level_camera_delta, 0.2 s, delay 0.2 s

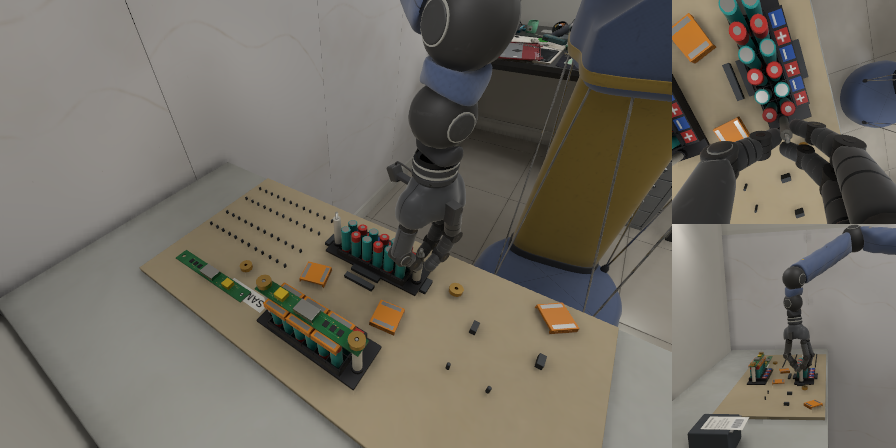R 125 440 386, 4 100 4, 85 -6 53, 2, tips 0 -14 176, 15 16 179, -15 5 176. Base. Camera 529, -3 67 74, 100 5 0

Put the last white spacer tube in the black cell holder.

R499500500500500500513t500493500i500505499m500510501
